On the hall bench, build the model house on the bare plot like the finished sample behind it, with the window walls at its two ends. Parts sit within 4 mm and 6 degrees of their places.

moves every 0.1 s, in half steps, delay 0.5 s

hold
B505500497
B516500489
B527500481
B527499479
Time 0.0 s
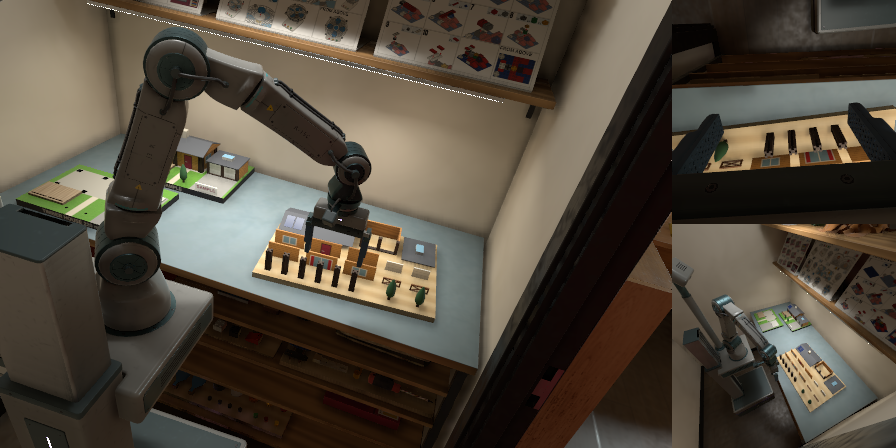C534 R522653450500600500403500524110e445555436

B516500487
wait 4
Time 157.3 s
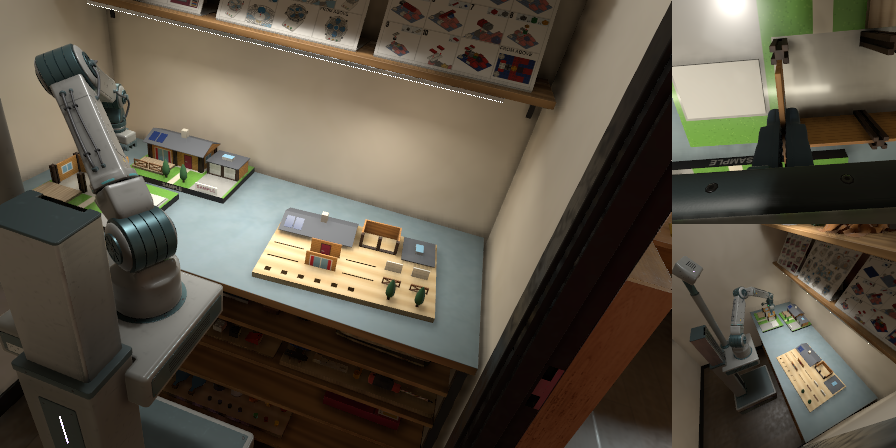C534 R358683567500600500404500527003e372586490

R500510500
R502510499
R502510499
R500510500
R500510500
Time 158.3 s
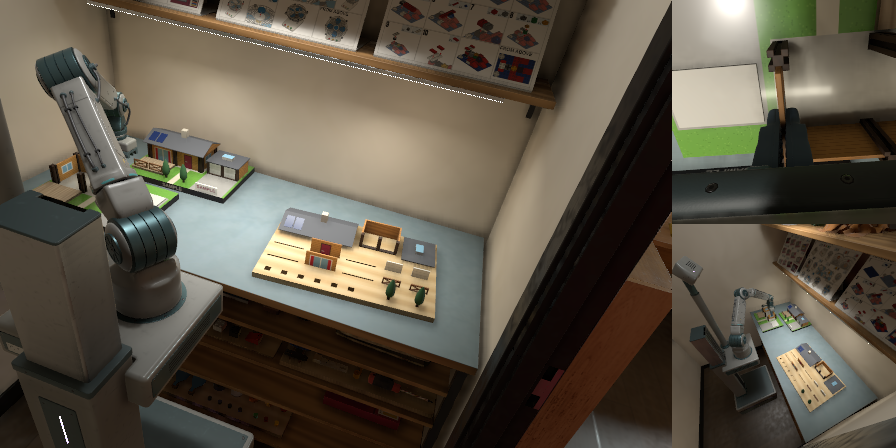C534 R358689567500600500404500527003e371588492

R502510499
R502510499
R500510500
R500508500
R500506500
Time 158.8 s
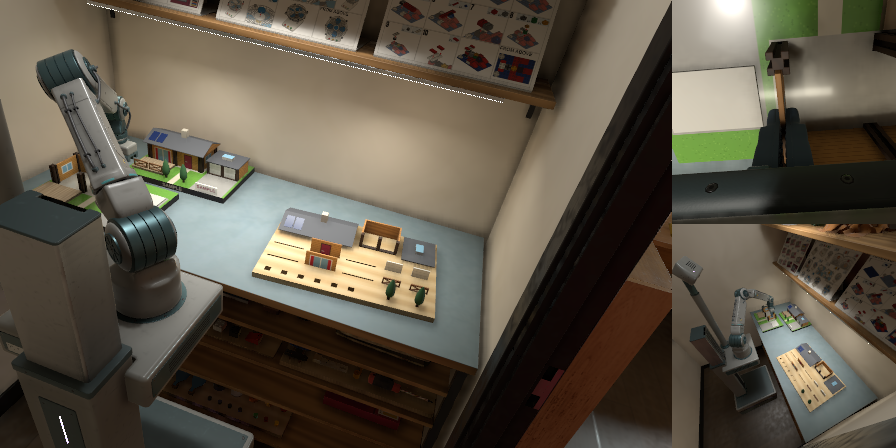C534 R358692567500600500404500527003e371589493

R500504500
hold
hold
hold
R502500499500500500518
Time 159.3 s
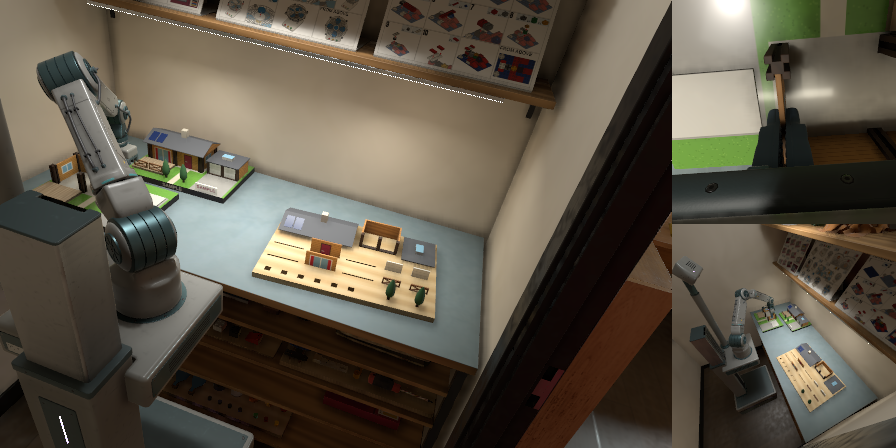C534 R358695567500600500404500527003e370591494

hold
hold
hold
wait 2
R501486502
R501470502
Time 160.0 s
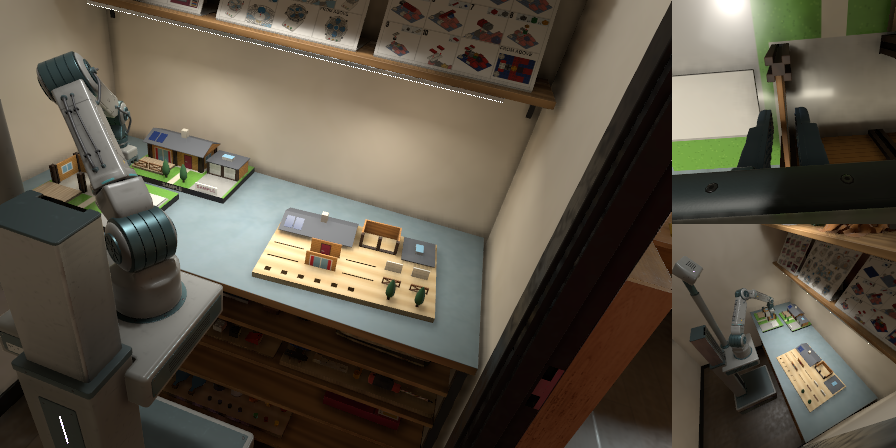C534 R358695567500600500404500527021e370591494

R506454498e504480482
R517446492500496500500
R544450482500486500500
R572458473500478500500
R592470466500474500500
R599480462500472500500
R603488460500470500500
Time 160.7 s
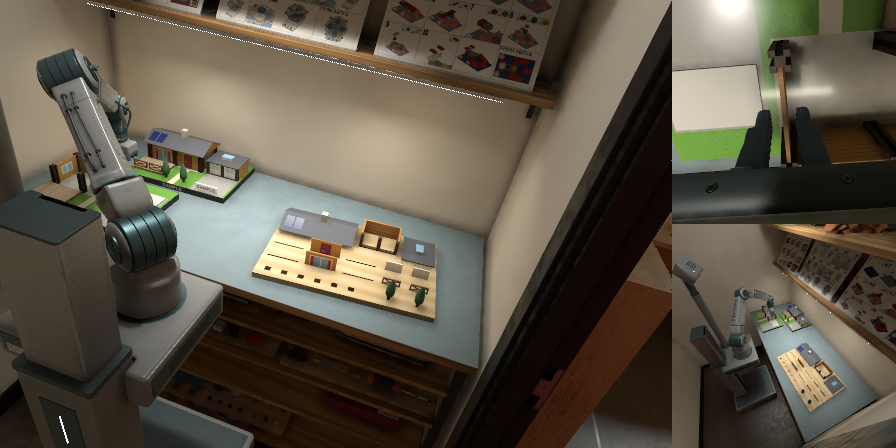C534 R359688566500600500403500526021e372586491

R604492462499470498500e553462480
R603496460499470498500e550468483
R603498460499472498500e552470483
R604500462500472500500e555472486
R604502462500470500500
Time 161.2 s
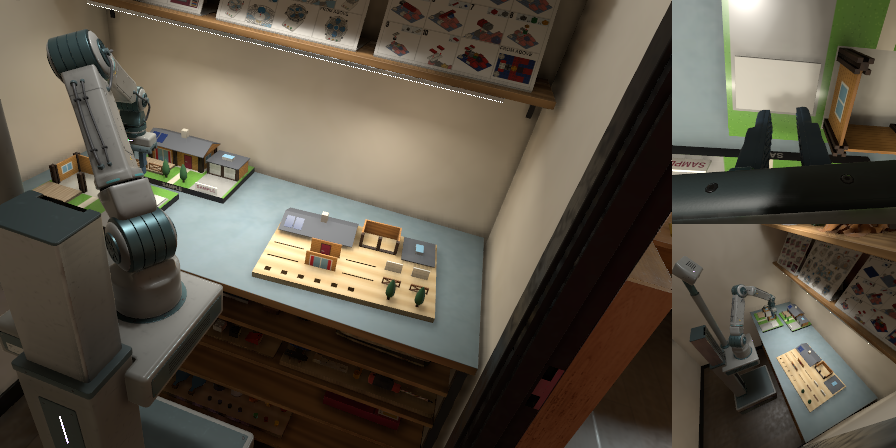C534 R381680558500600500400500504021e387572484

R601504461500470500500
R603506460499470498500
R603506460499470498500
R601508461500470500500
R603508460502470499500
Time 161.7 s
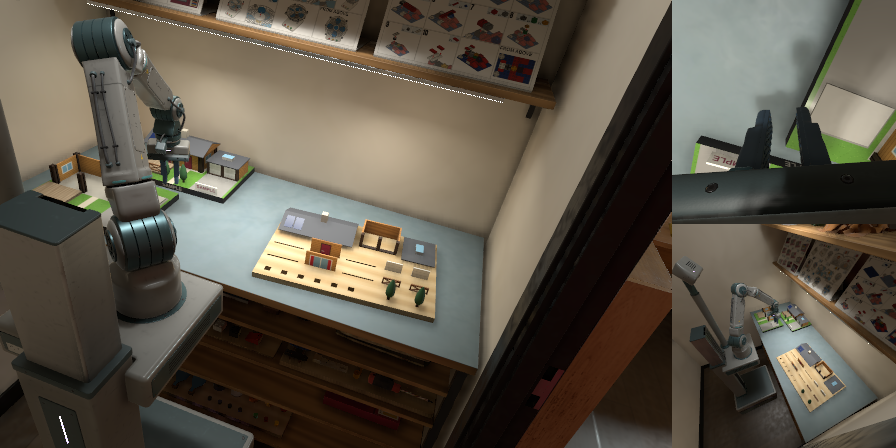C534 R408679547499600500403500477021e401564480

R603508460499470498500e540496497
R603508460499470498500e540500503
R601510461500470500500e545500503
R603510460500470500500
R603510460499470498500
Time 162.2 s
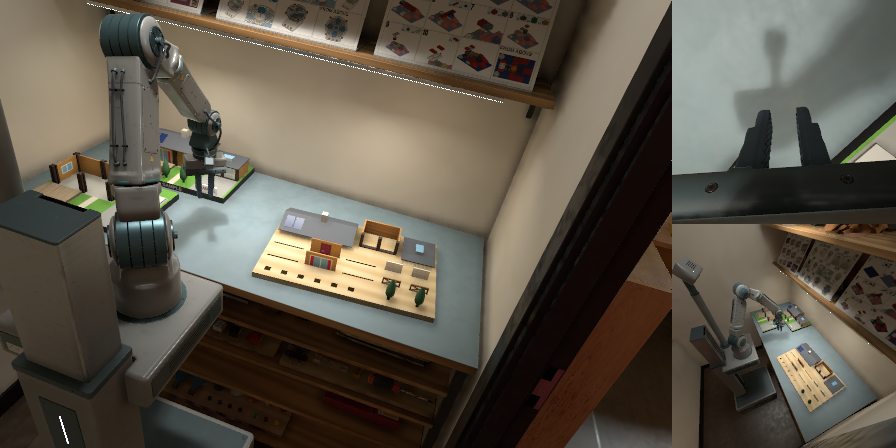C534 R436681537499600501413500451021e416561478

R603510460499470498500
R601510461500470500500
R603510460502470499500
R603510460502470499500e553514507
R601512461500470500500
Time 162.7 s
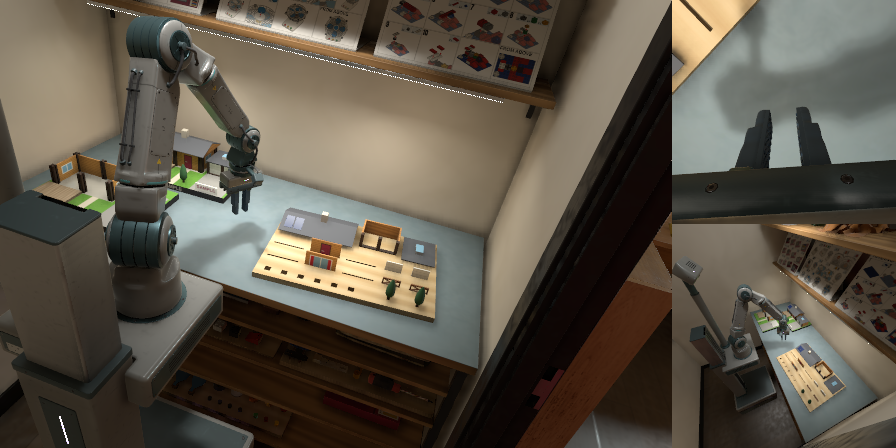C534 R463683526499600501430500429021e429561479

R599512462500470500500
R598512461500470500500
R592512463499472498500
R578512471499478498500
R562512476500482500500
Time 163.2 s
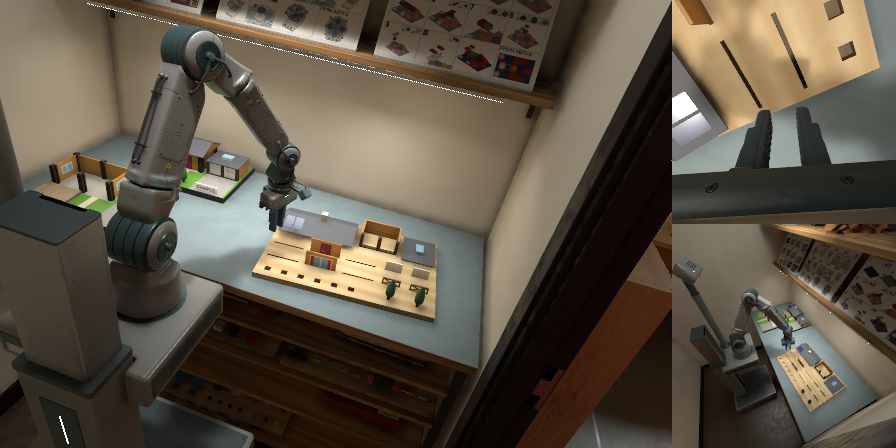C534 R491686515499600501453501412021e444564480

R542510483502488499500
R526508491502492499500
R510508497
R503506498
R500502500
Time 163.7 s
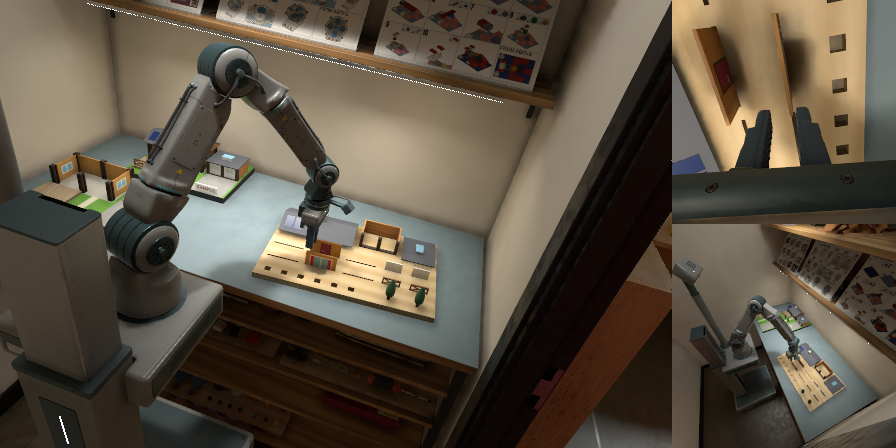C534 R514689506499600500475500403021e460570480

hold
hold
R500500500
R500502500
R500510500
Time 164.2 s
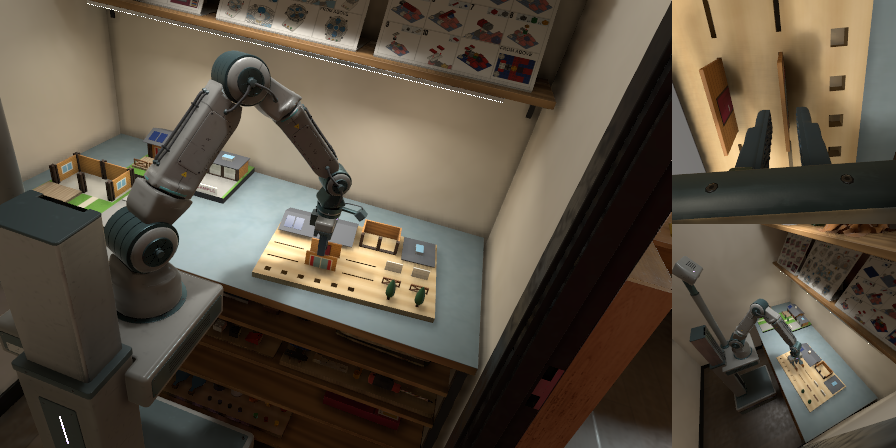C534 R519692504499600501480501402021e463571479

R500518500
R500526497499500498500e505514516
R500532497
R500528500
R502518499
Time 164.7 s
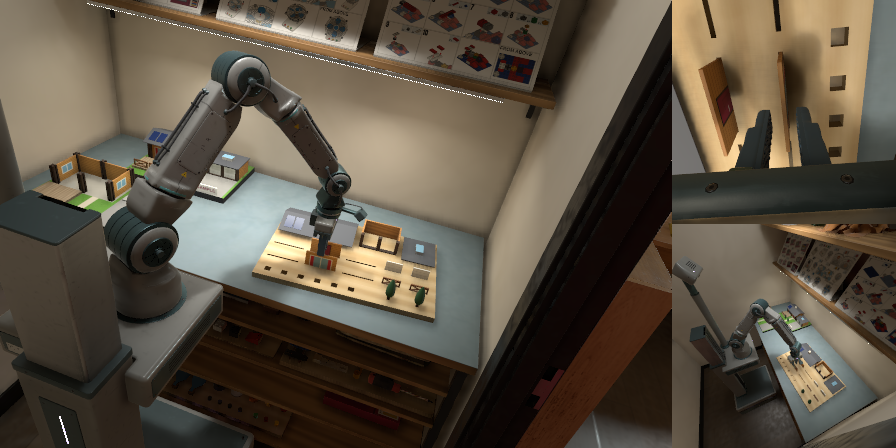C534 R519692504499600501480501402021e464572480

R499510498
hold
R500502500
R500500500500500500479
hold
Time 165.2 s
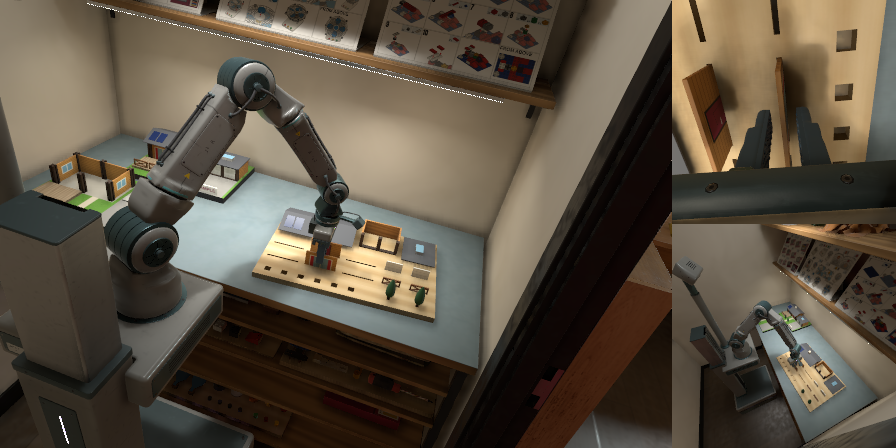C534 R520699504500600500480500402021e466575483

hold
hold
hold
hold
hold
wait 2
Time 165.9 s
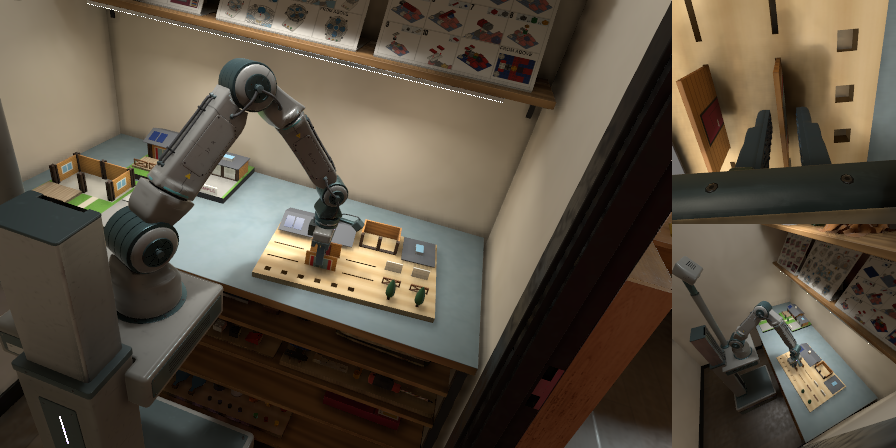C534 R519700504500600500480500402021e466575483

hold
R500490500
R500480500
R496470501
R486466505
R460464513
R431464522
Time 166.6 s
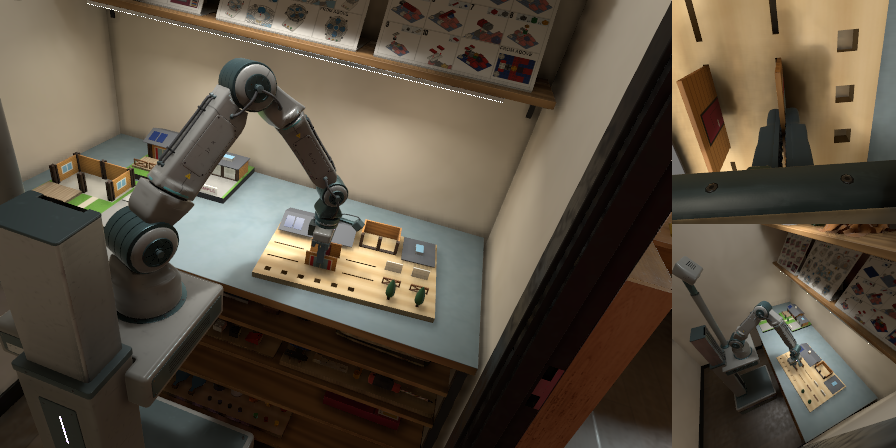C534 R519700504500600500480500402003e466575483

R412466526500502500500
R402472529
R399478532
R399480532500500503500e439476489
R397482530
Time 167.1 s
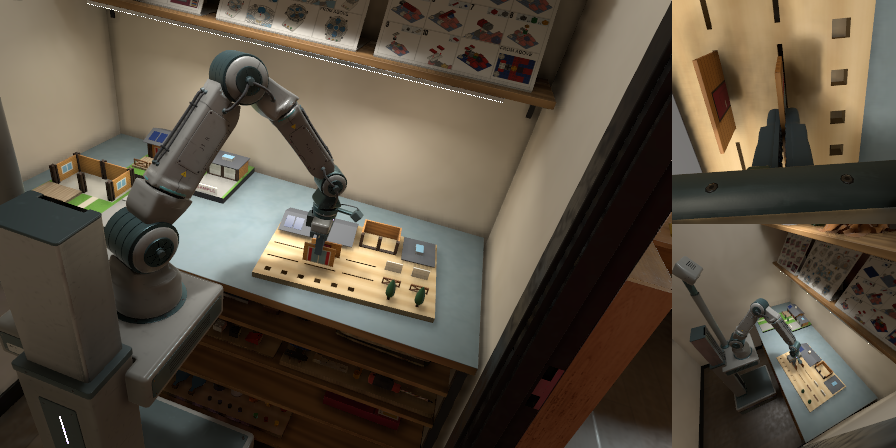C534 R513691506500600500480500402003e457569480

R396484531500502503500
R397484530
R399486532
R397488533
R396488531501502502500
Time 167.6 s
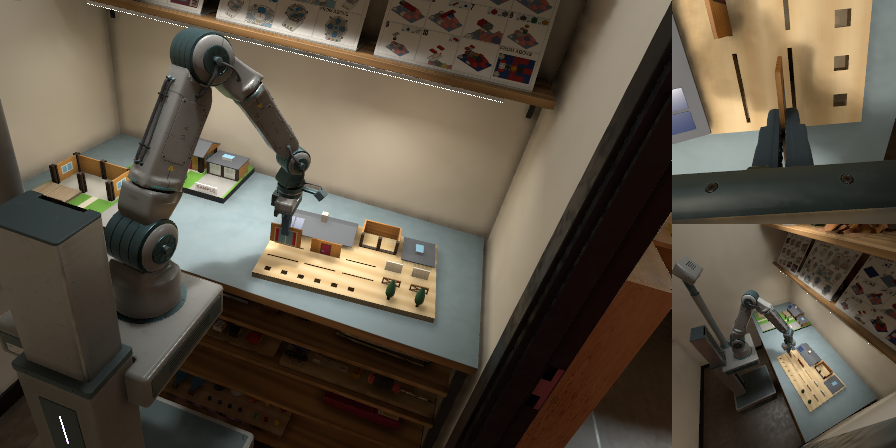C534 R487684514499600500479500402003e440561476

R396488531
R396488531
R397490533
R397490533500502503500
R396490531
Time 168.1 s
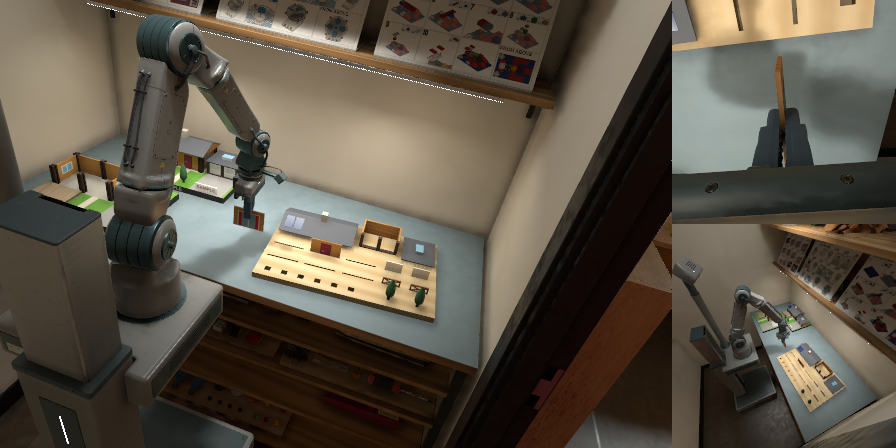C534 R459681522499600500478500402003e429558471

R396490531
R396490531501500502500e462506509
R397492530
R396492531
R396492531501502502500
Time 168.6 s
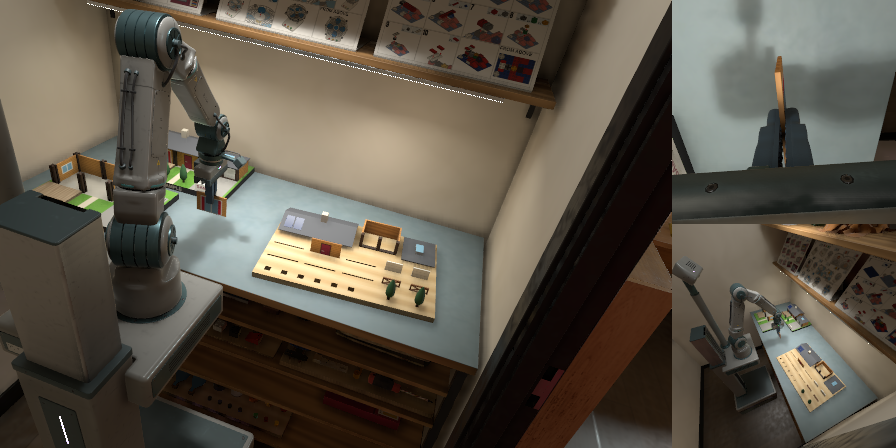C534 R431678531498600500476500403003e420557470

R397492530
R397492530
R396492531
R396494531500502503500
R396494531
